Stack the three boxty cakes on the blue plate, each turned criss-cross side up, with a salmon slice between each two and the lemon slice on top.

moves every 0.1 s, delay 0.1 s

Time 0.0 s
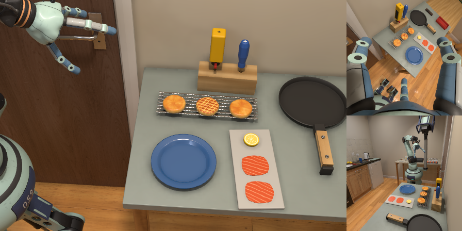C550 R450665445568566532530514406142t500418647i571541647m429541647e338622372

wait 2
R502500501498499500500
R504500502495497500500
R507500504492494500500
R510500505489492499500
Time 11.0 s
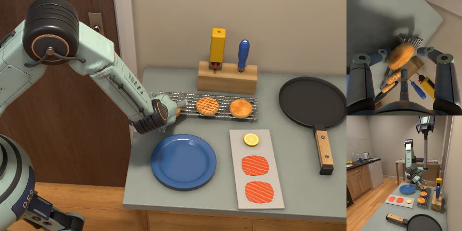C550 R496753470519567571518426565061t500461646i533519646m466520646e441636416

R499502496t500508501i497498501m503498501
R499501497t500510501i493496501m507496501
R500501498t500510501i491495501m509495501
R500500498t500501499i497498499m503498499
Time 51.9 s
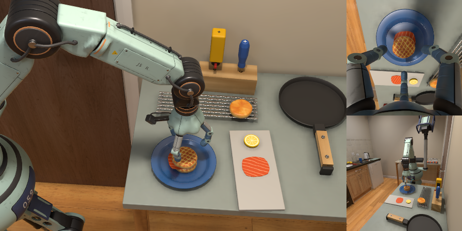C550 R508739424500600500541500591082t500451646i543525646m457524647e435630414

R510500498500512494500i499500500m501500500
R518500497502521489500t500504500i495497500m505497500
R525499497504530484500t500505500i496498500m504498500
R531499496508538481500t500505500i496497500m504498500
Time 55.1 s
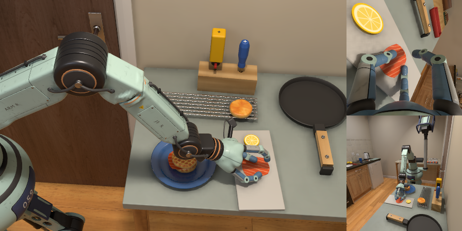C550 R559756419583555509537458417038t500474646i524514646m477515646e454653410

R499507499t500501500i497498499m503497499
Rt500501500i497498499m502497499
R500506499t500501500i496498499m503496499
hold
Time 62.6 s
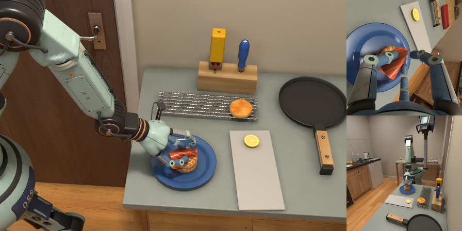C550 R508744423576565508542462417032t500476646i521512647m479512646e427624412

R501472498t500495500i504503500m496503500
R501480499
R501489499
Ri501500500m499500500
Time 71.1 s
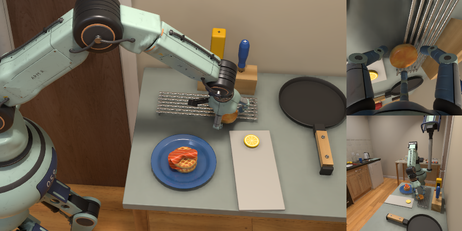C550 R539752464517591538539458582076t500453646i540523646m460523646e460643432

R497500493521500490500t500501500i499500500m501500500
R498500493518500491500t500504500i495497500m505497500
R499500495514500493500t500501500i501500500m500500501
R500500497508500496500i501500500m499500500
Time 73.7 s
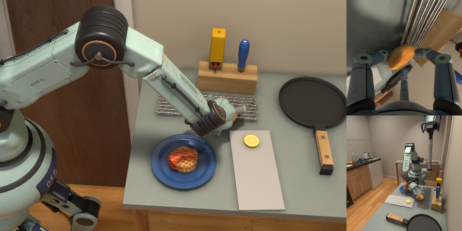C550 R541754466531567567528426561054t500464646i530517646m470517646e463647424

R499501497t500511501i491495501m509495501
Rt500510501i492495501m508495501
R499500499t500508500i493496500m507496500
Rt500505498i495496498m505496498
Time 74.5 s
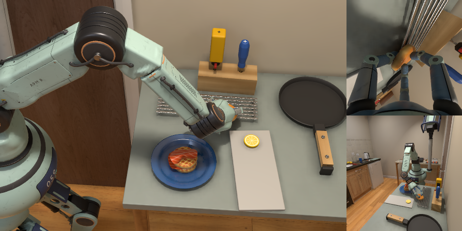C550 R540754465531567567528426561026t500479645i518512645m483511645e463646423

R500497498501500500500
R500496499t500504499
R500497500501500499500
Rt500505499i498497499m503497499
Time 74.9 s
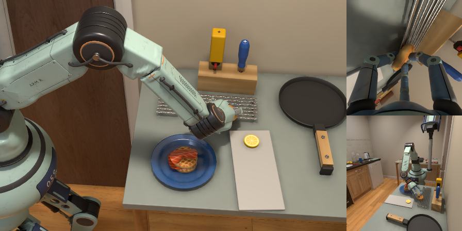C550 R540753464532566568528425560022t500479646i515510645m485510645e463646423

Ri498497499
hold
Ri497497499m503497499
R500498500i498497499
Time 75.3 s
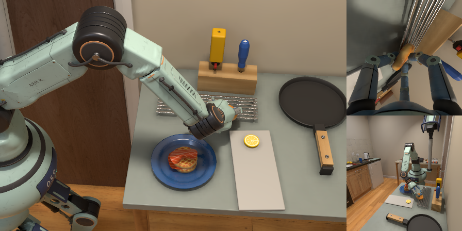C550 R540753464532566568528425559020t500480646i514510645m486510645e463646423

R499495500
R499489499501500500500
R500483499
R499476499502501501500t500504499m501498499
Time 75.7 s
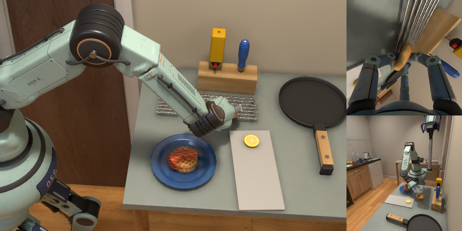C550 R540749464532565569528424559018t500480646i513509645m487509645e461644422

R498471498503503503500
R495473494505509508500
R492478490509515514500
R488483486514522521500
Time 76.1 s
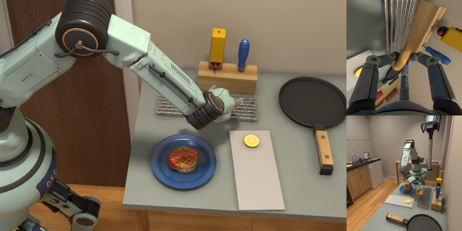C550 R538738462534564569540424551018t500481646i513509645m487509645e456638422

R485488482518528526500
R483492480521531529500
R482494479522532530500
R482494479522532531500
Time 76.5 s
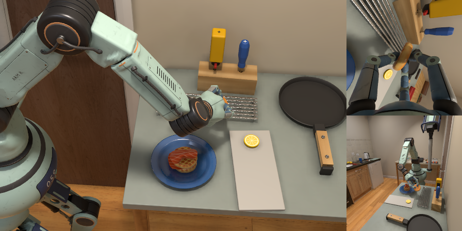C550 R531732453541558571584446496018t500481646i513509645m487509645e448631417

R482494480523531531500
R482495479524532530500
R483496479525532529500
R482496480526531529500
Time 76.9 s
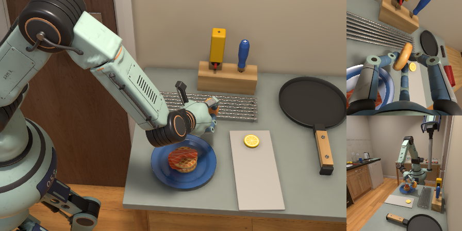C550 R524730445548554569585490449018t500481646i513509645m487509645e444627415

R482497479526531529500
R482498480527530528500t500504499
R482498480528530528500
R483499479529531527500
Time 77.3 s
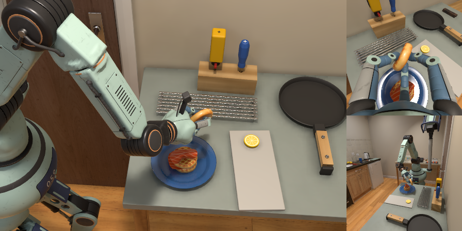C550 R517728435557550565545548424017t500481646i513509645m487509645e438624412

R483500480529530525500
R483501481529529524500t500504498m502497499
R484503482528528523500
R487508486523523518500
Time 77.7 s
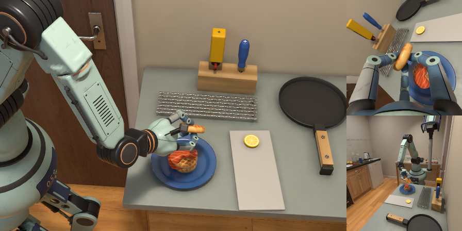C550 R509728426567546558487584447017t500482646i513509645m487509645e434622409

R490514489517517512500
R495519494510509507500i498497500
R498520497505504503500
R499516499
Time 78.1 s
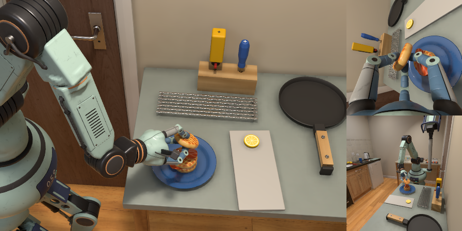C550 R506735422572546553464589472017t500482646i513509645m488509645e436624406

R499511500
Rt500504499
R500501500
hold
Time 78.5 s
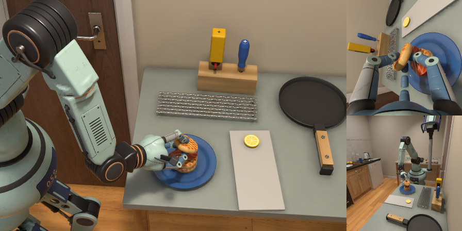C550 R506739422572545553463589473017t500482646i512509645m487509645e440627404

Rt500505498
R500501500m502497499
R501503501499500501500
R501506502498500502500
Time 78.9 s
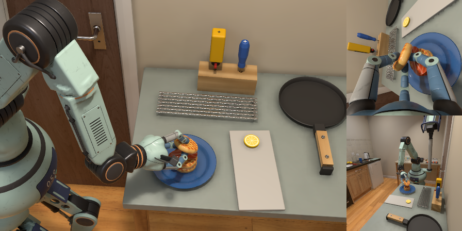C550 R506739422572546553463589473016t500482646i512509645m488509645e440627404

R501510502498500503500
R501513502497501504500
R501511502497500504500
R500508501496500505500
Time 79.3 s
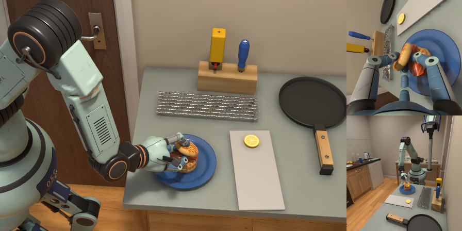C550 R506745423569552550458586469016t500482646i512509645m488509645e442629405

R499504500495500507500
R498501500494500509500
R498500499493500511500t500502499i500498499m500498500
R498500499492500512500t500497500i505501500m495501501
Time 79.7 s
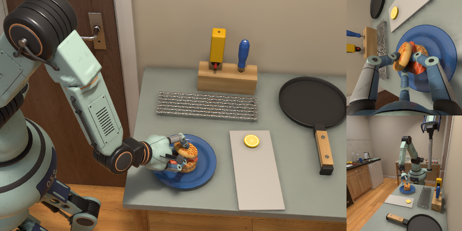C550 R505746423562564546448577462016t500482646i513509645m487509645e438625409

R497500499490500515500t500492500i510504501m491504501
R496500498488500517500t500494500i509503501m491503501
R496501496489500514500t500489500i513506501m487506500
R497502496491500510500t500492500i506504500m491504500
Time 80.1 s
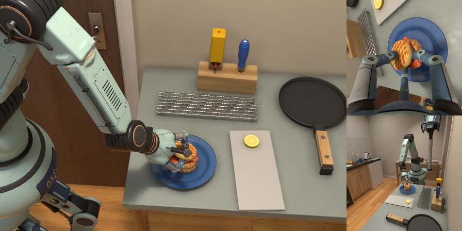C550 R503747422547581535435559452032t500476646i521512646m480512646e434621414

R497502496494500506500t500491500i508505500m492504500
R496499497498501503500
R494488496m497502500
R493477495502500498500i502501500
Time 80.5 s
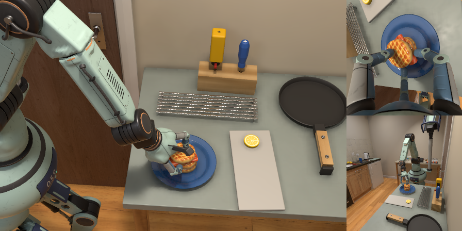C550 R502746420541586529430550449051t500466646i529517646m471517646e432619416

R492473495503499495500
R493476496504499495500
R497486498503500497500
R499495499
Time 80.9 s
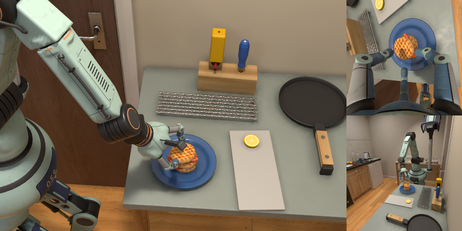C550 R499736418546582533434557451054t500465646i530517646m469518646e422615417

hold
hold
R504502503501501498500t500499500
R509504506502502497500t500503500i496497499m505497499
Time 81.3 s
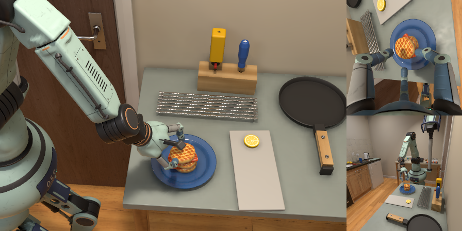C550 R499735418547582534434558452054t500465646i530517646m469518646e421614417

R513506509503503496500t500504500i496498500m504498500
R516507510504503494500t500510500i491495500m509495500
R514509509504503494500t500502500i497499500m502498500
R511510507503503495500t500503499i495497499m505497499
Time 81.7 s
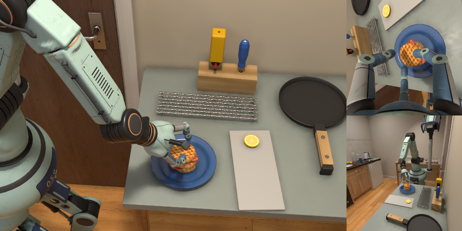C550 R505738422553577536436564458041t500472646i525514646m475515646e426616416

R506510504t500504500i497498500m504498500
R502510501t500504499i497498499m504498499
R500508500t500502501i498499501m502499501
R500505500i499499500m501499500
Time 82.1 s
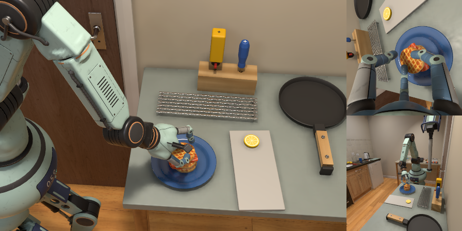C550 R507742423556574536437567460033t500475646i521512646m479512646e431619415

R500500500t500502500i496498499m504497499
R500496500t500501500i501501500m499500500
R500486500i502502501
R499476500t500498500i504503501m496502501
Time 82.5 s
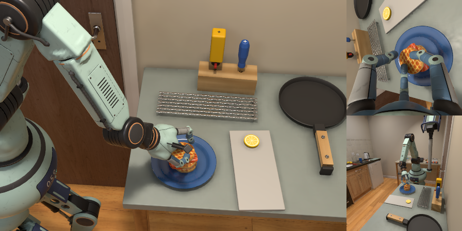C550 R507742423556574536437567460030t500476646i520511646m480511646e432620415

R498474499m497502501
R499479499
R500488499
hold
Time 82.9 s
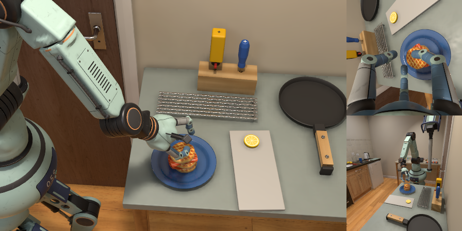C550 R507732423557574536437567460036t500474646i523513646m477513647e423615417

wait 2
Rt500497502i502501501m498501501
Rt500484505i514508504m486508504
Rt500464505i531518504m469518504
Rt500455500i541523500m461523500
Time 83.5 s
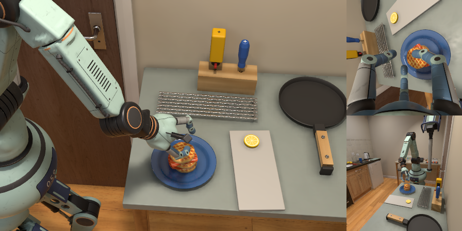C550 R507731423557574536437567460044t500470648i526515648m474515648e423615418

Rt500461496i536521496m464521496
Rt500477495
Rt500487497
hold
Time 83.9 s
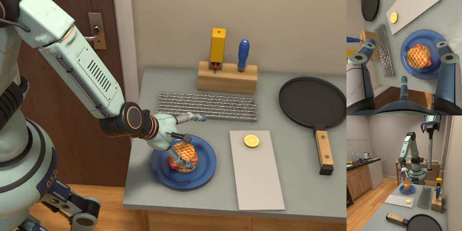C550 R507731423557574536437567460139t500422648i568539648m433539648e423615418

Rt500497499
Rt500502500i500499500
R502499501499499500500t500506501i495497502m505497502
R505498502498496500500t500504500i497498500m503498500
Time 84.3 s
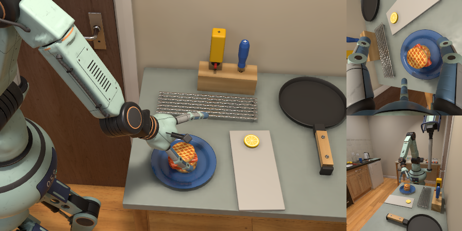C550 R507731423556574536437567460142t500418647i570541647m430541647e423615418

R509497504496492501500t500503500i496498501m503498501
R514496506494488501500i499500499m500500499
R518495507492484501500t500504500i497499499m502499499
R521494507491481501500t500508500i493496499m506496499
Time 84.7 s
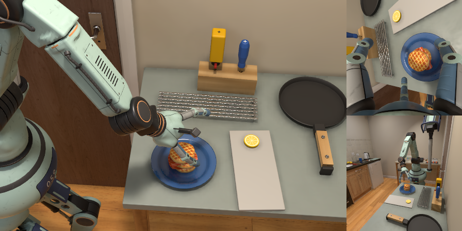C550 R511730425552577538442564449139t500422647i567538647m433539648e424616418

R524494508490480502500t500503501i498499501m502499501
R525496509489478502500t500503501i495497502m504498502
R527497509488476501500t500505500i496498500m507496500
R527499509488476501500t500509499i492495499
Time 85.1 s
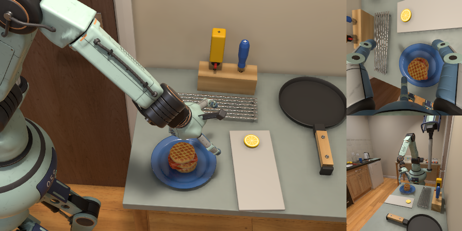C550 R522728429535585539464551422128t500427648i562536648m437536648e435621418

R527502510488476502500t500509498i493496498m506497498
R528505510487476502500t500507499i492495499m507496499
R529508510487476501500t500506500i491495500m509495500
R528511510488476501500t500506500i492495500m510494500
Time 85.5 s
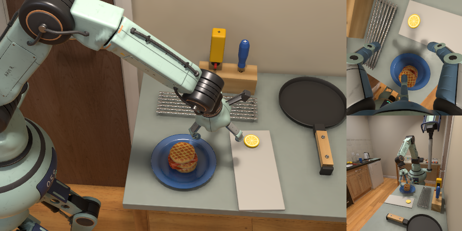C550 R532729432521592534492536407108t500437646i553531646m446532647e445627420

R527513510488476502500t500507500i495497500m509494500
R526515511488477502500t500507500i493496500
R526517510488478501500t500507500i496497500m504498500
R525519510489478501500t500508500i492495499m508496497
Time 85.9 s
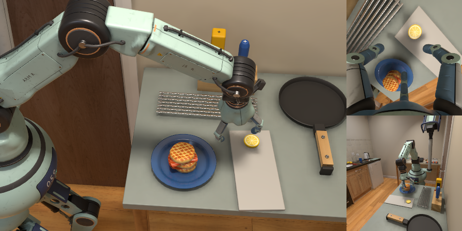C550 R544735437508597522526519405089t500445647i545526647m456525647e458640424

R523519509490480501500t500508500i491495494m509495494
R521519509490481501500t500511495i492496495
R518522508491484500500t500512491i494497494m505497494
R514525506493488500500t500507496i497498498m503499498
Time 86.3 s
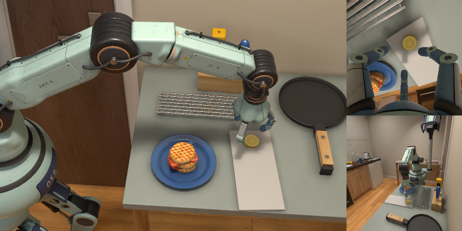C550 R554743440501600507555505416067t500455646i535520642m465520642e470657430

R509526503496492500500t500503501i493496495m507496495
R505524502498496500500t500500499i498499497m502499498
R502518501t500502498i499500500m501499500
R500513500t500503497i498499500m502499500
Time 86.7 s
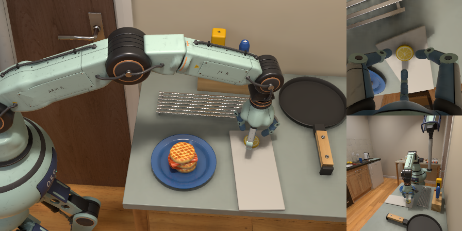C550 R558754442500600500565500424054t500463642i529517638m471517637e475669433

R499506500t500501497i501501499m499501499
Rt500501500i498498498m502499498
R500500500t500498500i502501499m498501499
Rt500499499
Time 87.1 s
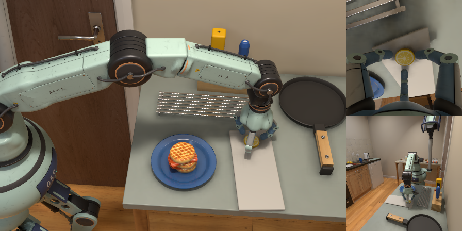C550 R558757442500600500565500424052t500465639i529517637m471517637e475670433

Rt500500498
R501501499
R501503498500499500500
R500505498
R500506499
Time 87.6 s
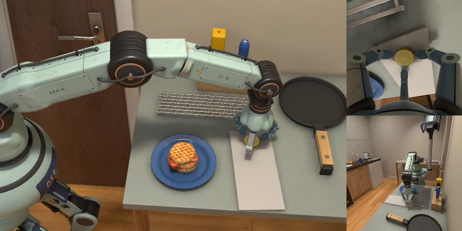C550 R558758442500600500566500425055t500465637i531518637m469518637e475670433

R500505500
R500504500
R500505500
R500500500
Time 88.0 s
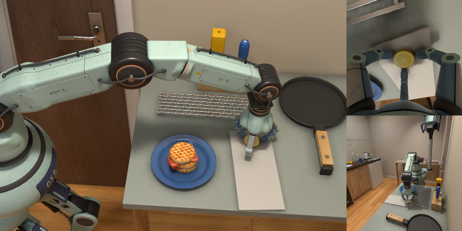C550 R558760441500600500566500425055t500465637i531518637m469518637e476671433

hold
hold
hold
hold
hold
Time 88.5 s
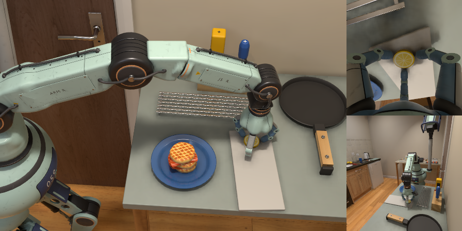C550 R558760441500600500566500425055t500465637i531518637m469518637e476671433

R500504500t500501499i498499498m502499498
R500508500t500502499i498499499m502499499
R500509500t500504499i495497498m505497498
R501509499t500504500i495497499m505497499
R501509499t500504500
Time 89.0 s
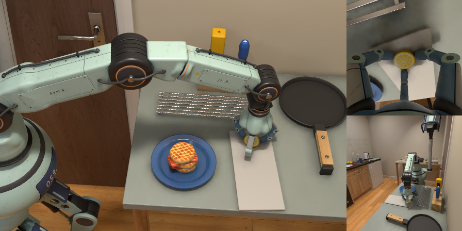C550 R558761442500600500566500425049t500467634i528516635m472516635e476672433

R500509500t500502500i497498499m503498499
Rt500504497i495497496m504498496
hold
R500505499
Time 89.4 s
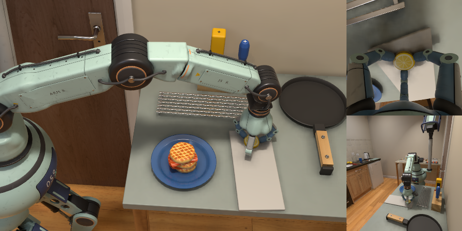C550 R558762441500600500566500425041t500470632i525515632m476514632e476672433

R500501499
R500497499m502499500
R500494500t500503500
R500490500t500504500
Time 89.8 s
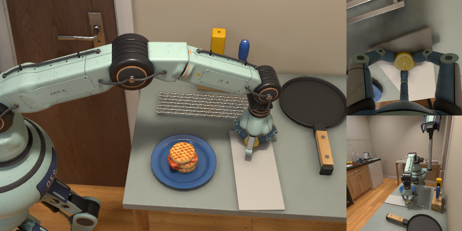C550 R558761441500600500566500425040t500471631i524514631m476514631e476672433

R500485500t500503500i498498500m502499500
R500481500t500502500i498499500m501499500
R500481500i499499500
R499488500t500501500m501500500
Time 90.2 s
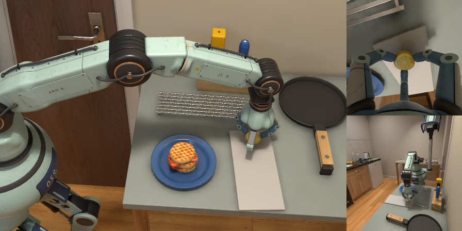C550 R558754441500600500566500425040t500472632i525515632m476514632e475669433

Ri499499500
hold
Rm500499500
R500500500
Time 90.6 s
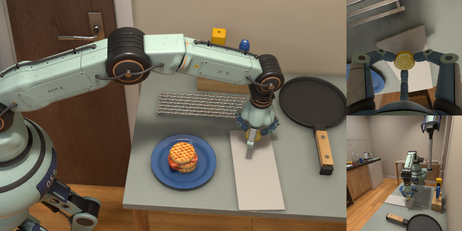C550 R558752441500600500566500425041t500471633i525515633m476514632e474668433

R497496499
R491491497
R483483494500501500500
R474476491t500501500i499499500
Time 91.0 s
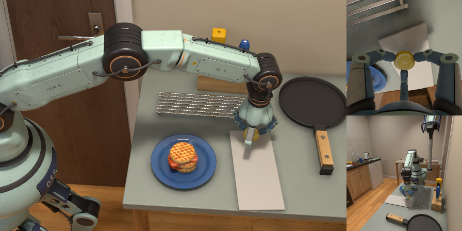C550 R555749440500600500566500425041t500471633i525515633m476514632e473664433

R464470488500502500500
R456468485
R450472483500502501500
R447479482500503501500
